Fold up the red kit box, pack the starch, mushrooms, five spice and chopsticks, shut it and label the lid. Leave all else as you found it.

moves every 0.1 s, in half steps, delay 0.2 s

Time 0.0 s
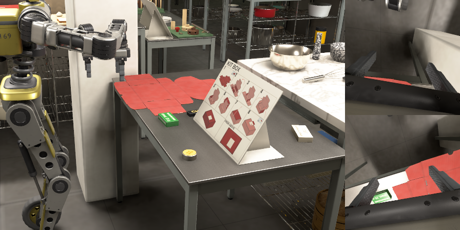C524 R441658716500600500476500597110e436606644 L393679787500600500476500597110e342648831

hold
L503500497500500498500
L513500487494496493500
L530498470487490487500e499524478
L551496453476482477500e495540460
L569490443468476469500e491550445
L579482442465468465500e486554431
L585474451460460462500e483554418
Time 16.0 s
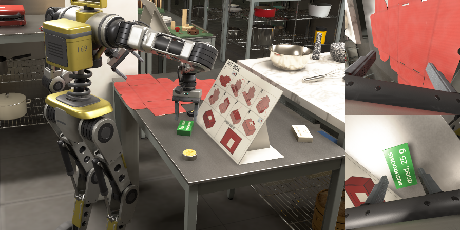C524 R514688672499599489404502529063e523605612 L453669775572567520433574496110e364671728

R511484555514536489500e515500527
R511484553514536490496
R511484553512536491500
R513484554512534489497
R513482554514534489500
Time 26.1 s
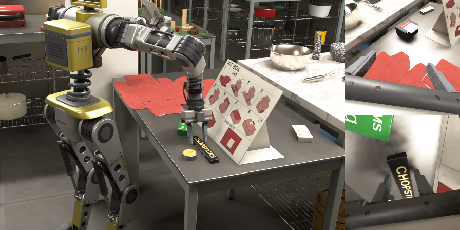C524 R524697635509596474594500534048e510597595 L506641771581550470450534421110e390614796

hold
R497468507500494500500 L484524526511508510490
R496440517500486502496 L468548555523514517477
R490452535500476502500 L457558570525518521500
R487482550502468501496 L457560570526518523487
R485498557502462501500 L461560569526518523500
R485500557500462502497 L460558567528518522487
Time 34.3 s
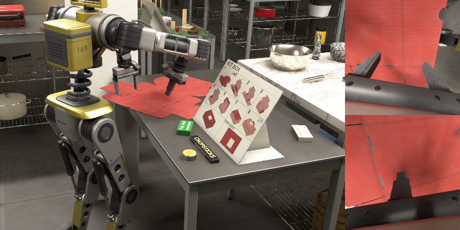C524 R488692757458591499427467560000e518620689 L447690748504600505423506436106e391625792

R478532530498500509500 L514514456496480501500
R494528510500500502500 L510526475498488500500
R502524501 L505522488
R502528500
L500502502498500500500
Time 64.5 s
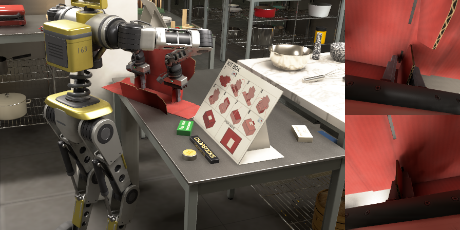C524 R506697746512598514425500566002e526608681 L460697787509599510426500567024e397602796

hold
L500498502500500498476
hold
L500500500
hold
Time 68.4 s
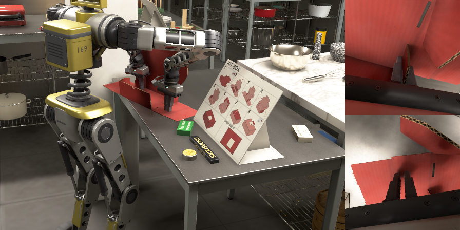C524 R496697718496600502425496566008e531606667 L460698786514598515426500568002e397602796

R497500558514500482500
R502500524
hold
R502500501501500498500
hold
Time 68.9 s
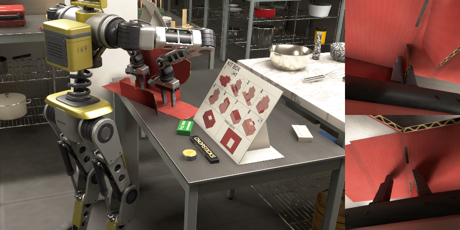C524 R496697733511599512425500566044e528607676 L460698787514598515425500566002e397602796

hold
R489498478 L498516500
R477498454499502502471e508492482 L498520500
R475502436491506513500e511496469
R482502432484510520462e515494457
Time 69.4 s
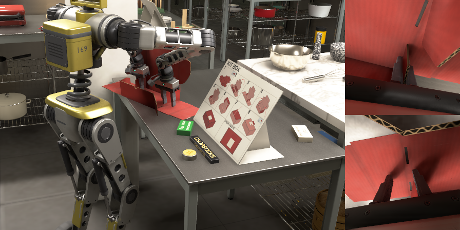C524 R494696730512598513425500566043e529607675 L460698787514598515425500566002e397602796

R484502426482510527500
R482500426484504528500
R467502440494500520500
R449502457504500509500
R433500479509500504500
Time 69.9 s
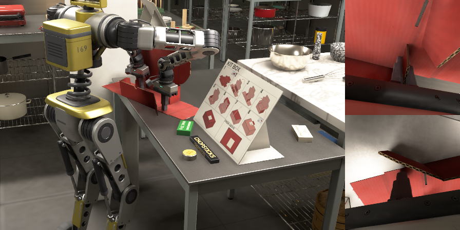C524 R489696711493600501430494571000e532606661 L460698787514598515425500566002e397602796

R429502496511502502500
R430502519514502499500
R435500536514502497500
R449498553512502489500
R463500560507502486500
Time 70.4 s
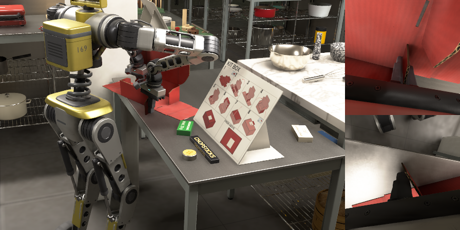C524 R472697709491599511431486571000e530614667 L460698787514598515426500567002e397602796

R481500541504500491500
R498500511501500498500
R522500472497498507500
R543502440491498514500
R569502443485498514500e535456414
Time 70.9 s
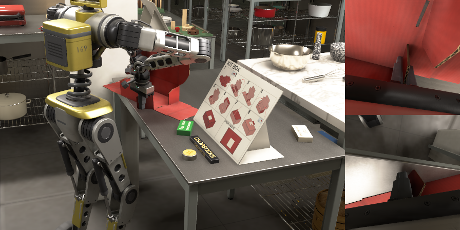C524 R465696718498599516430487571000e527616675 L460698787514598515426500567002e397602796

R583502462481498509500e524450437
R590500497482498502500
R585502527487500497500
R560502554497500486500
R529502569505500476540
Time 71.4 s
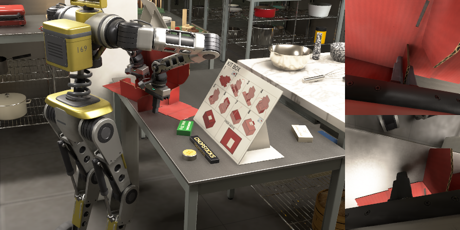C524 R485697709490599503430491571000e532606661 L460698787514598515426500567002e397602796

R504500585512500472540
R494500588513502476534
R493502557509502486500
R497502521
hold
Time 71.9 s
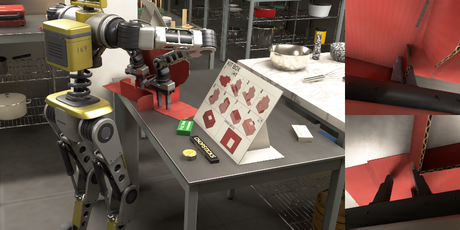C524 R490697728509599509430500571043e528608678 L460698787514598515426500567002e397602796

hold
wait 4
R502502501
hold
hold
hold
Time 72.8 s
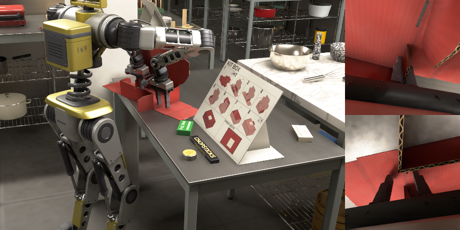C524 R489697729510599510430500571043e528608678 L460698787514598515426500567002e397602796

R522502525503502497500
R544502547505504495497
R547500551505504495500
R537500545503502497495
R530502540
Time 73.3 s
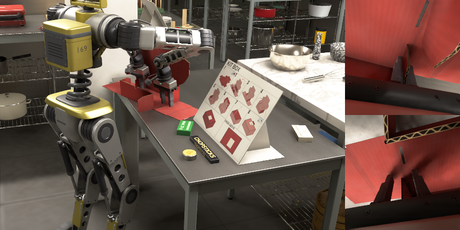C524 R496697736513598512432500573040e527608679 L460698787514598515426500567002e397602796

R524502533502500500500
R515502519
hold
hold
R502502501500500500464
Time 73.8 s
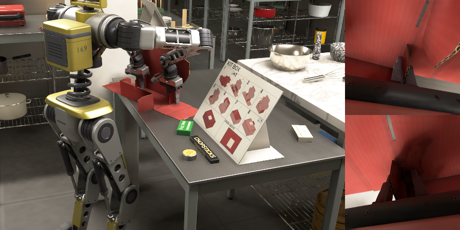C524 R501697742514598513432500573036e526608681 L460698787514598515426500567002e397602796

R502502501
hold
hold
hold
R500502502 L497508503499510502500
L495498503499518502500
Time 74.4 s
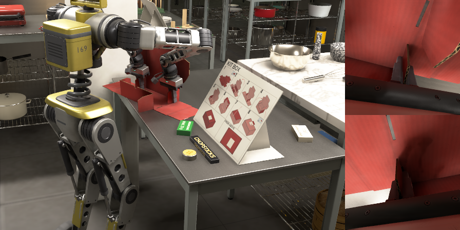C524 R501697742514598513432500573002e526608681 L460698787514598515426500567002e397602796

R503502505500496500500 L492496500499512502500
R508502508501492498500 L492496494498498500500
R514502509501490498500e499492504 L496498491498490500500
R514502509501488498500 L497498488498488500500
R512502507500490498500 L495500489498490500500
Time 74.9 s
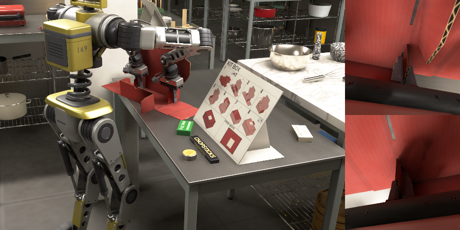C524 R502697743513598513429499571002e526607681 L459697786514598514429500570002e396601796

R508502506501492498500 L496500491498492500500
R505502505
R504502501501498498500 L500500498498498500538
R502502501
L500500500
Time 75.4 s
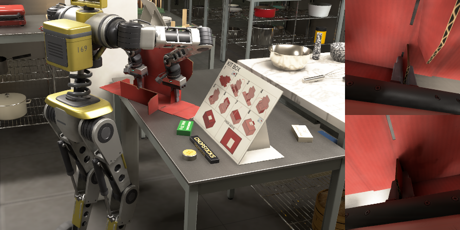C524 R504697745512598514424500565002e526606681 L458697784512598515424500565020e396602796

hold
L500492500
L493456496
L485414489
L479392489
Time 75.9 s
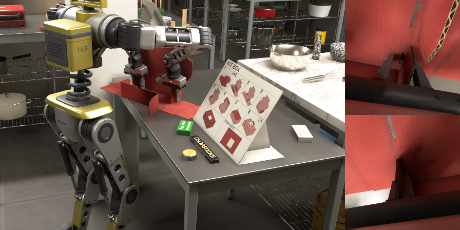C524 R505697745512598514424500565002e526606681 L458696784512598514424500565040e394599797

L474396494501500498460
L461416516503500487500
L447436537506498474500
L434452553506496466500e347496487
L431458555506496466500e335522471
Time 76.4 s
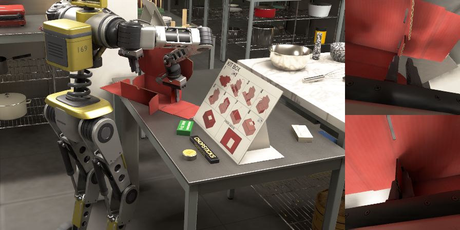C524 R505697745512598515424500565002e526606682 L450671785519597516424504565000e374587798

L425460557496488474500e348536456
L420460560484480485500e368526447
R500502500 L420458560477476489500
L425460555477478489500
L453474534484486494500
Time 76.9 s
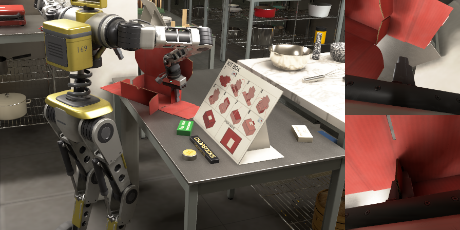C524 R504697745512598514424500565002e526606682 L431659800540590516420525555000e336593787

hold
L502500501
hold
R502500500500500502500
R502496500509500510500 L501500504
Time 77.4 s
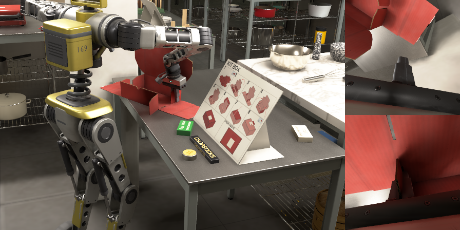C524 R504697745512598515424500565002e526606682 L422654806542590511417533546000e330595782

R502492500517500519500
R502488500522500522500 L502500501
R504486499522500524500
R503486497520500524500
R503486497520500524500
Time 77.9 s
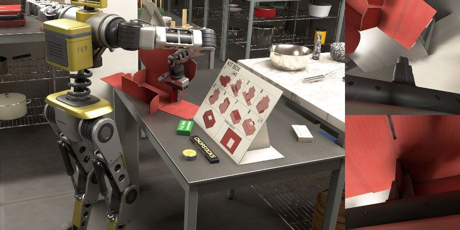C524 R505695744500597525425483564002e530607671 L423654806542590511417533546000e330595783

R503488497522500524500
R505488497522500522500 L503502497
R503492497513502513500 L527512477
R502498500 L553516455500500498500
L556484452500500500500
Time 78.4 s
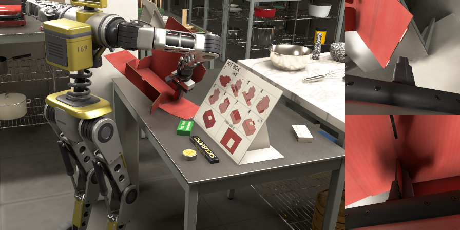C524 R506692743480589542431457559002e532609658 L425655805542590511417533546000e332595784

L550444457503500503500
R490494509504496501500 L551430455e551458525
R492496508502496500500 L556440452502500501527
R492502508496498493500 L557472447497500497500
R491508506490498486500 L555506446492502492540
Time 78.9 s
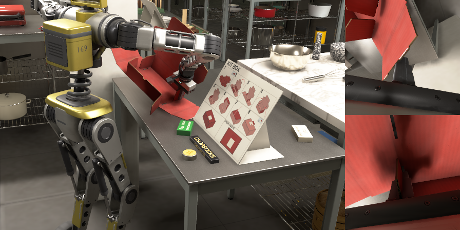C524 R507692743482590540431460560002e532609660 L439644793541590513417531546012e345587791

R488510509488498482500 L539548458486504485529
R493514506485500481500 L525580474485504479510
R495514505485500479500 L518594481485504479500e497540505
R497514505485500479500 L520594481487506480500e508540506
R497514505487500480500e484496547 L526592479492508483500e528538512
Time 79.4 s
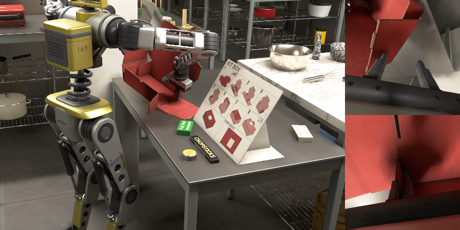C524 R505695744496596527426479564002e530608671 L448654783551586503422545544062e351591794

R499514502488500482500 L530588479498508490494
R499512502491500488500 L530574480507508503500
R499514502494500493500 L525560484515510513494
L520538489523510519500
L515526494526508523500
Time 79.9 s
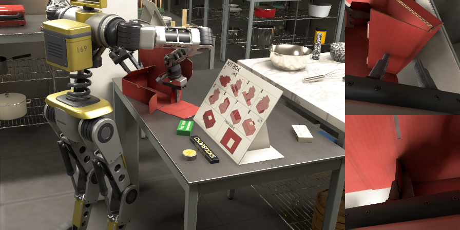C524 R505697745513598515425500566002e526606682 L455676778557582498429551549051e363600797

L513524495524506525497
L510524498523506527493
L510528498523506527500
L510536498522506525485
R498514499 L504550501518504523500
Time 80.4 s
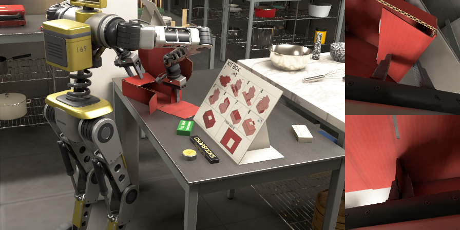C524 R505697745513598515425500566002e526607682 L456683778535592518424517563047e381600799

L500560500512504518495
L498556500506502509500
L500540500e512516497
L502518501498500499490
R493514497499496502500 L500504502500500500490
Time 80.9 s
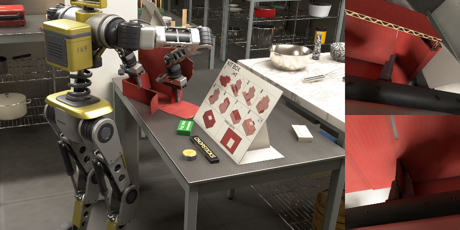C524 R505697745514598515425500566002e526606682 L456693778523593528424499565032e392604797

L497500507500500500490
L490498511500498500490
L494496510502498500492
L498496509502498501497
R493514497 L503502505502498501504
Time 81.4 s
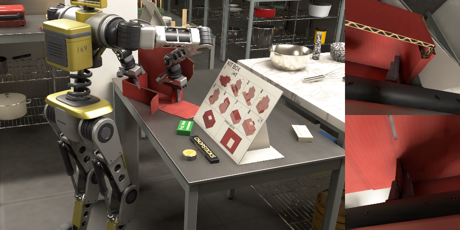C524 R505697745513598515425500566002e526606682 L454694780524593526425501566010e389604797

L503510503
L500512502
hold
L500504502500500500493
hold
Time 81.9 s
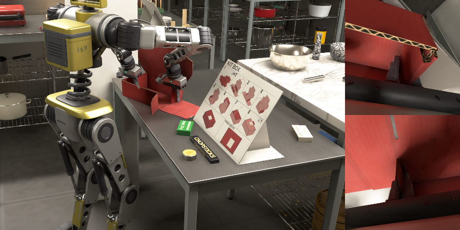C524 R505697745513598515425500566002e526606682 L454695780524593527425500566015e390604797

hold
L502504501500498502500
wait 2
R493508497499498502528 L502518501500502502500
R493496496 L500530502500506502500
R492460492 L500532502
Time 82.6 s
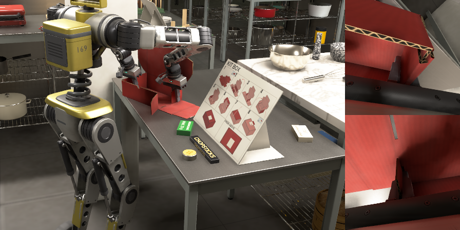C524 R504697745513598515424500566026e526607682 L454695780525593526426500567010e389604797

R493420489
R491402488
R486404485 L500524502500500500495
R468422471495502503500 L500514502500500500495
R448444453491504506470 L500504502500500500495
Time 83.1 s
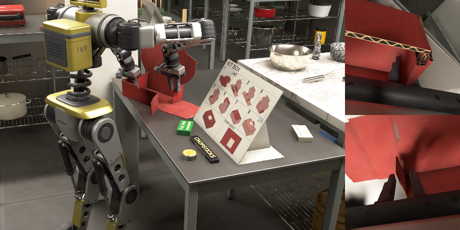C524 R502678742513598515424500565030e529596677 L454696780524594526427500568009e390605797

R433466442490504509500e502476491 L500502502
R425484434488506509500e500484500
R418500433488504509500e496498511
R419514435487502507500e493508522
R426532441488500503500
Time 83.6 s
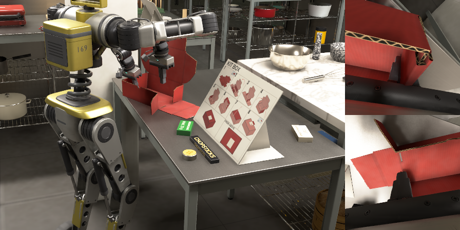C524 R484670726506600506427500568000e529591675 L454696780524594526427500569009e389604797

R441552450490500500500
R468576469495500497500
R493588487499500496500
R501560496501500498500
R502522500
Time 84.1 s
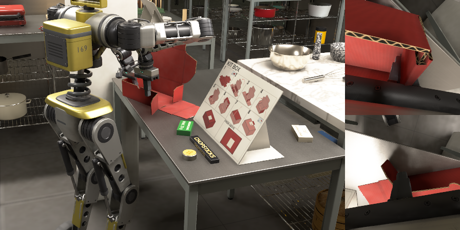C524 R472687715507600500427506568000e526601684 L454696780524594525427500569009e389604797

hold
hold
R500500500
R505500497
R525500478502500500500
R550500461506502501500
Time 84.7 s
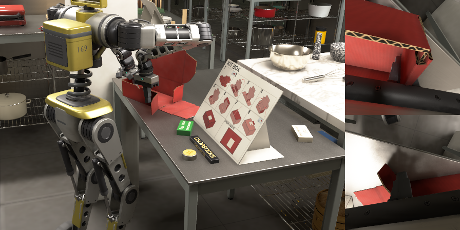C524 R473688715507600501427505568000e526603683 L454696780524594525427500569009e389604797

R573502470513502501500
R583502497517500502500
R581500528514500509500
R568502552508500517500e508482463
R542504574503500522500
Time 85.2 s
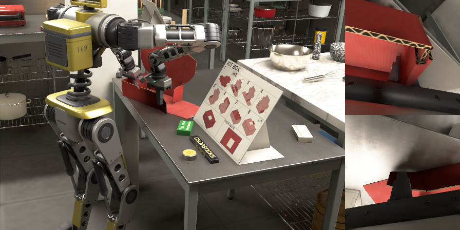C524 R492688714502599512428494569000e533599662 L454696780524594525427500568009e389604797

R511502588499498523500
R478500581491498523500
R454500566482496521500
R430498543478494520500
R421498523477496518500
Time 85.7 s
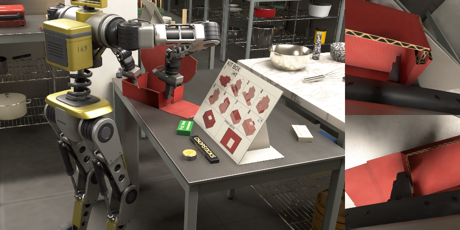C524 R489688733482598503428485568000e530600673 L454696780524594525427500568009e389604797

R445500509484498512500
R486498501497500503500 L500502500501500498500
R535482494513502493500
R571464487522504487500
R571442479523504484500e529446421
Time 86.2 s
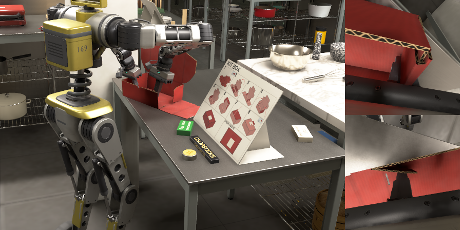C524 R483686734478597498428485568000e528601680 L454696780524594525427500569009e389604797

R558426474521504485500
R561428469521504485500
R576440465523506482500
R586452463523510484500
R587460461522516489500
